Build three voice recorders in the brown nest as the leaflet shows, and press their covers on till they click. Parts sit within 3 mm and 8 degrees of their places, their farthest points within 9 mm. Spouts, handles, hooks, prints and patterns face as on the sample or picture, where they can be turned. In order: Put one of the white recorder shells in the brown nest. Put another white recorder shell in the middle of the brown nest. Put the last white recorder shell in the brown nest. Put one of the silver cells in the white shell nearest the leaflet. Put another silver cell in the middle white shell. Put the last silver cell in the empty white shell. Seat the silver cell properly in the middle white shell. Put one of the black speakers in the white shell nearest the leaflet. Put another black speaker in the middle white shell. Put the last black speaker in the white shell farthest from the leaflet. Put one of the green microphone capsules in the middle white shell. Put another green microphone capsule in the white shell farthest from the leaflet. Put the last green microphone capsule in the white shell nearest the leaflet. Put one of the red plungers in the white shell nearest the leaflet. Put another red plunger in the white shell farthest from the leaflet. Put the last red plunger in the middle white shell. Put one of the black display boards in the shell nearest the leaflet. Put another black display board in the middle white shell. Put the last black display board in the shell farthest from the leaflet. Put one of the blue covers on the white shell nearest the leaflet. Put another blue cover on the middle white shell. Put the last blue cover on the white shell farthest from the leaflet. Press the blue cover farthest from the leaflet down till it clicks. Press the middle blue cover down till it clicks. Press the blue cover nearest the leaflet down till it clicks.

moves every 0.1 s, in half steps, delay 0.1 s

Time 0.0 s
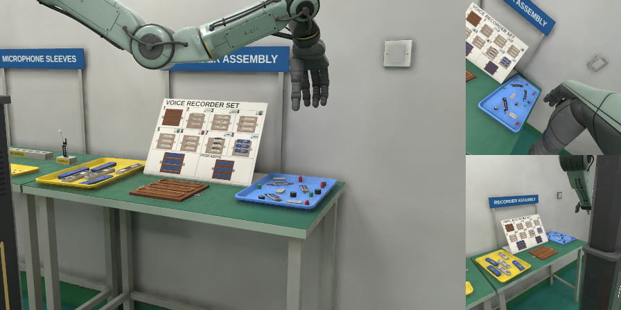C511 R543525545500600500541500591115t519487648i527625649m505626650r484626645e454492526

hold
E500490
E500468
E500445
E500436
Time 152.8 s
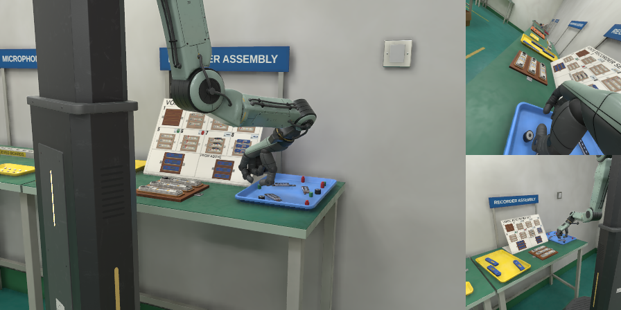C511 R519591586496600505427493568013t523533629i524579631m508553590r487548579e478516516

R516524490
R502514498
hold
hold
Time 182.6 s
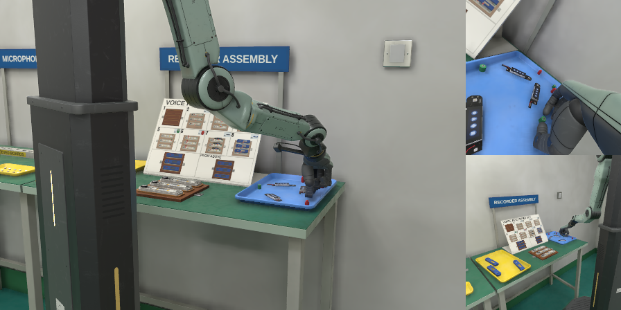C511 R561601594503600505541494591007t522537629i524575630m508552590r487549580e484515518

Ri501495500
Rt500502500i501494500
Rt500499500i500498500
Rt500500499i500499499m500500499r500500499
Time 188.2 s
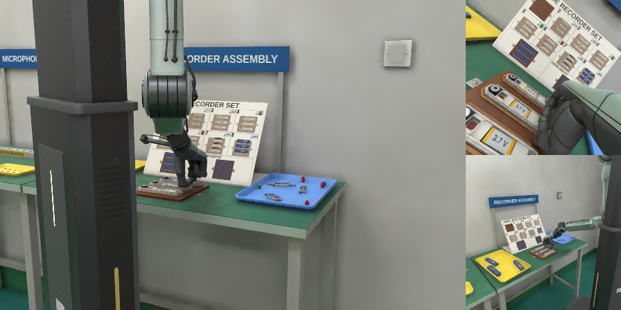C511 R464597604503600506541493591002t523541628i525570631m508553580r487550572e465517490

hold
hold
hold
hold
hold
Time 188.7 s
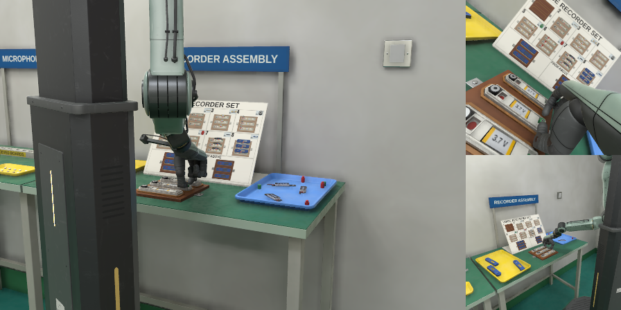C511 R464597604503600506541493591007t523537628i525573631m508553580r487550572e465517490

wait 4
R500496500
R502488500t501500500
R510476502500500502500t500500501i499500500m500500509r500499508
R524464504498500502500t499502501m500500507r500499507
R546466503494500502500t499502500m500500507r500499506
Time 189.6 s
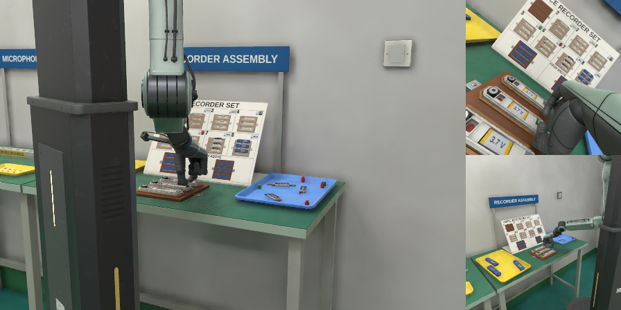C511 R465595604503600506541493591007t523537628i525573631m508553580r487550572e464517489

R568480507490500504500
R584492509490500504500m500500502
R592496513490500504500
R596498511488500504500
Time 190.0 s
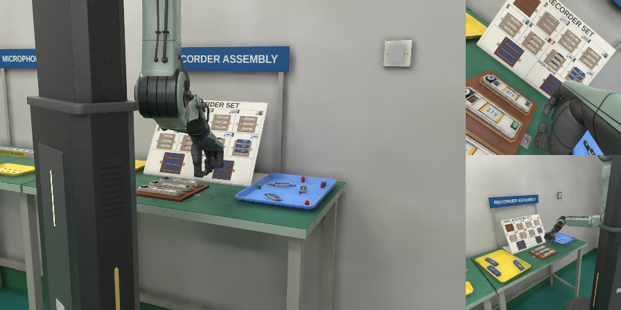C511 R479589606500600500541500591005t522539628i524573631m508552589r487548579e461517492

R604498511486500504500
R608500511486500504500
R608500513486500504500
R606500513486500504500
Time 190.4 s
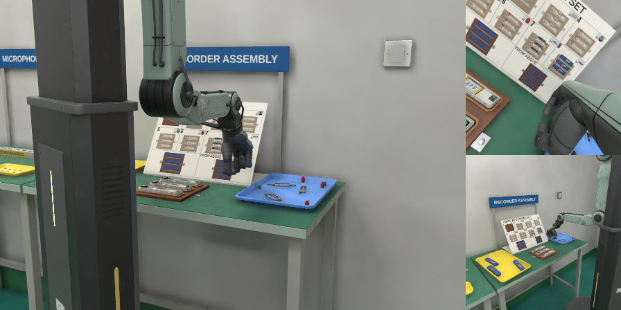C511 R502589608495599491541511591005t522539628i524573631m508552589r487548579e463518505

R588504511488500502500
R564510507492500502500
R536516504496500500500
R512516500498500498500
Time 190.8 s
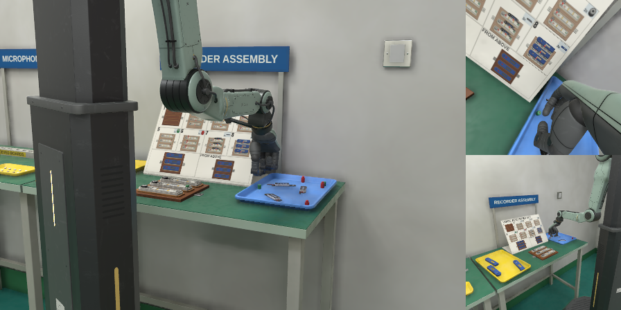C511 R521590610491598482540520590005t522539628i524573631m508552589r487548579e472516519

R500510500
hold
hold
hold
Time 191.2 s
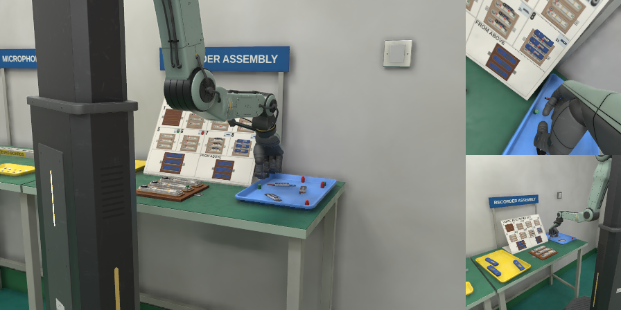C511 R523592610492598481540521589005t522539628i524573631m508552589r487548579e473516521

hold
R500504502502500498500t500498500i500502500
R500506506506500496500
R498506510514500494500
R496506514522500492500
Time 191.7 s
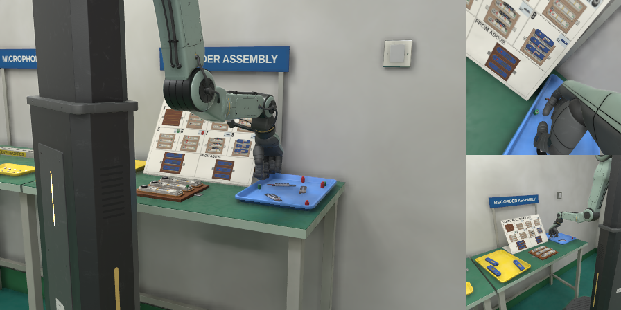C511 R523593610493598483540518590007t522538628i524575631m508553589r487548579e473516520

R494506516524502490500
R494508516524502490500
R498510514518500492500
R498512506510500496500
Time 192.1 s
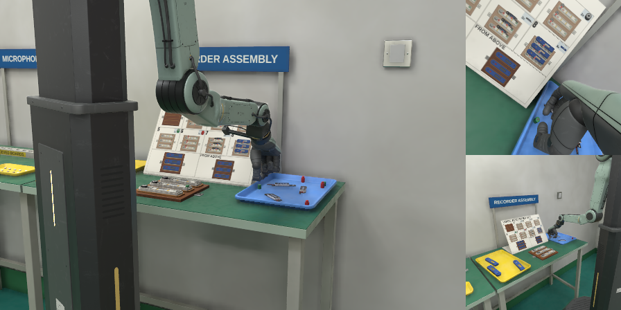C511 R522595615500600500541500591007t522537628i524575631m508553589r487548579e469517515

R500520504
R500530502502500500500
R500524500
R500512498
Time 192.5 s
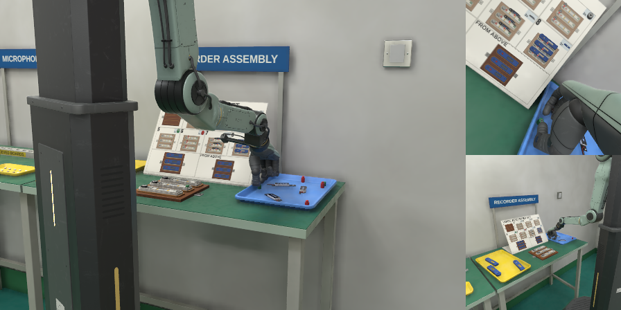C511 R522598616502600504541495591007t522537628i524575631m508553589r487548579e469517515

R500504500
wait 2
Rt500502501i500498500
Rt500505500i500495500
Rt500505500
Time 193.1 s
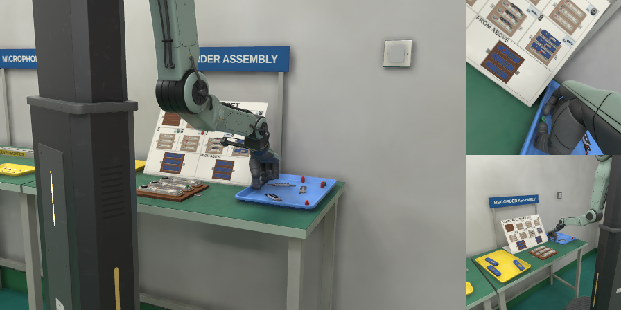C511 R522601616502600505541495591007t522537628i524575631m508553589r487548579e469517515

Ri501495500
Rt500502500i501495500
Rt500498499i500499499
Rt500501498i500498498m500500497r500500498
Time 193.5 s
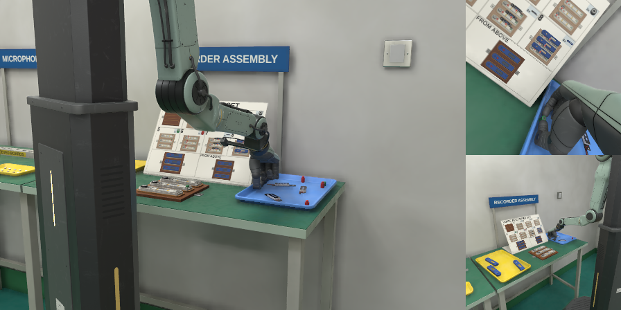C511 R522601616502600505541495591000t522542629i525569631m508553589r487548579e469517515

Rm500499496r500500496
Rt501503499i501497499
Rm500500496r500500496
Ri500498500m500500496r500500497
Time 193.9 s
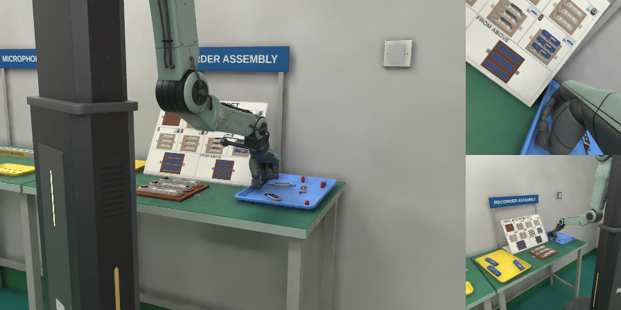C511 R522601616502600505541495591000t522541628i525569630m508552586r487548576e469517515

Rr500501497
Ri500498499m500501497r500501498
Rt500503500r500501498
R500494500
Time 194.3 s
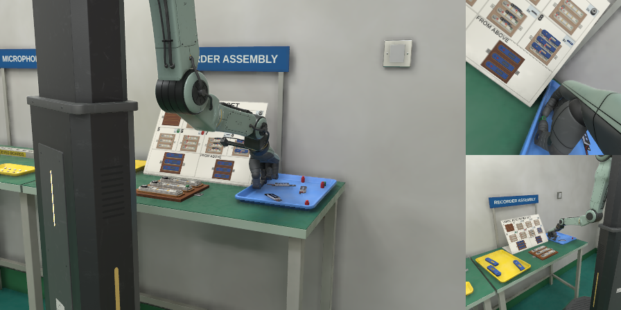C511 R522601616502600505541495591000t522541628i524569631m508552582r487549572e469517515

R500482498
R496464492500502500500
R490450482500504500500
R470452464500508500500
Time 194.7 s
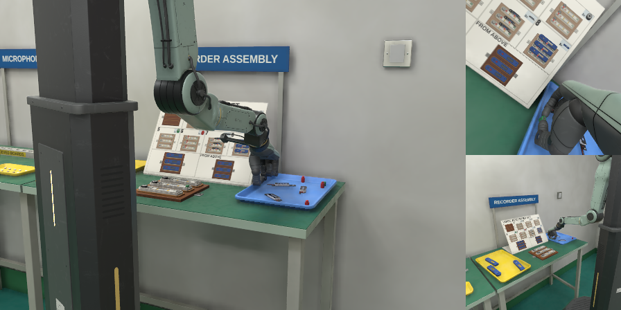C511 R522597615502600505542495591000t522542629i524569631m508553580r487550571e468517513

R445466449500514500500
R421482447500516500500
R405494453500516500500
R404502463500514500500
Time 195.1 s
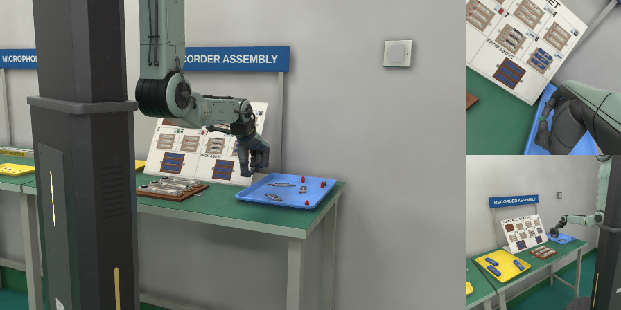C511 R513589607503600505549494587000t522542629i524569631m508553580r487550571e460518499

R410504473500512500500
R416502477500512500500
R420502479500510502500
R422502481500508502500
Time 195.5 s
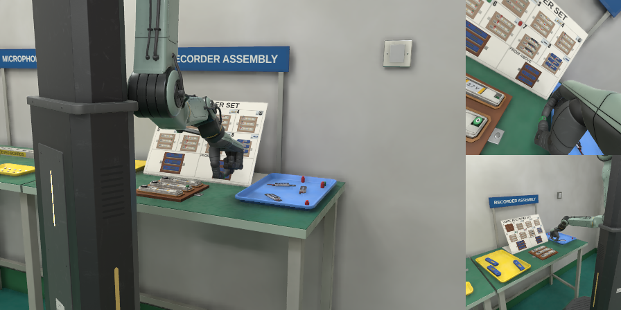C511 R491589599505600505559493581000t522542629i524569631m508553580r487550571e460516486

R424502481500510502500
R424502481498510502500
R424502481498508502500
R428510479500508502500
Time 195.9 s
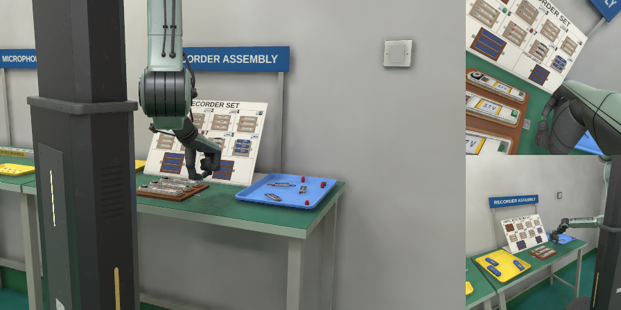C511 R473589595505600505565493576000t522542629i524569631m508553580r487550571e466515482

R434526479498510502500
R450532483498508502500
R472526490
R490516498
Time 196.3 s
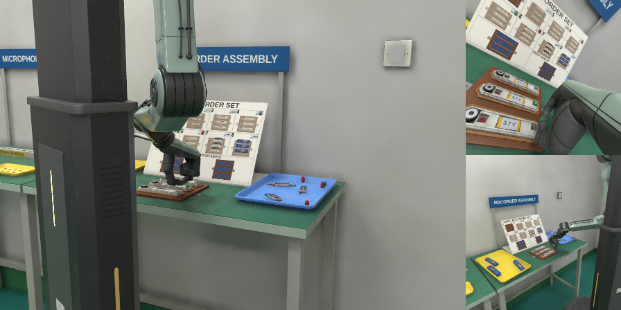C511 R459593590505600505570492571000t522542629i524569631m508553580r487550571e471516486

R498508500
hold
hold
hold
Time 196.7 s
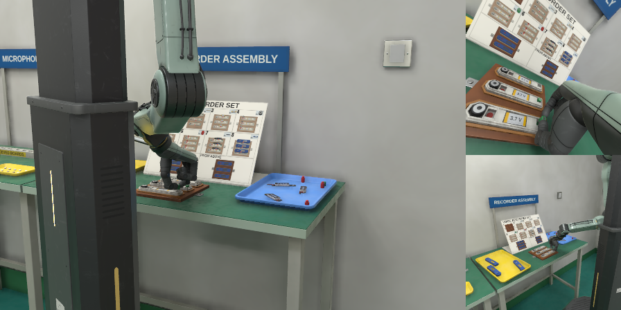C511 R458595590505600505570493571000t522542629i524569631m508553580r487550571e471516487

hold
R500502498
R500506498
R500508500
R500506500
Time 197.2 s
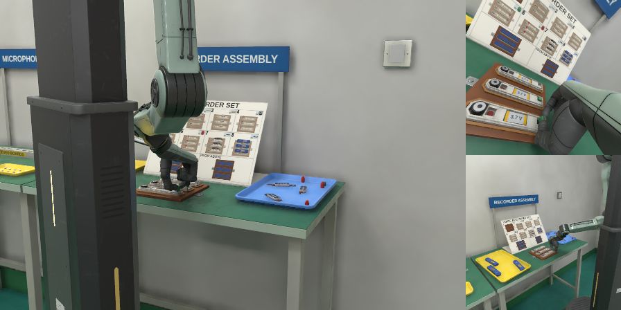C511 R458596590505600505570493571000t522542629i524569631m508553580r487550571e471516487

hold
R500502500
hold
hold
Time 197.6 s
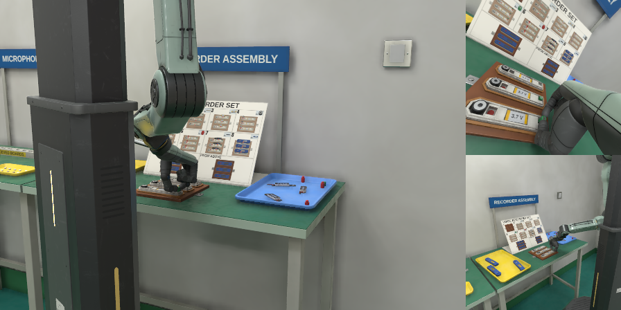C511 R458597590505600505570493571000t522542629i524569631m508553580r487550571e471516487

hold
Rt500501499i500499499
Rt501500500i500499500
R502500500t500499500i500501500
Rt500499500
Rt500499500i500501500
Rt500498500i500502500
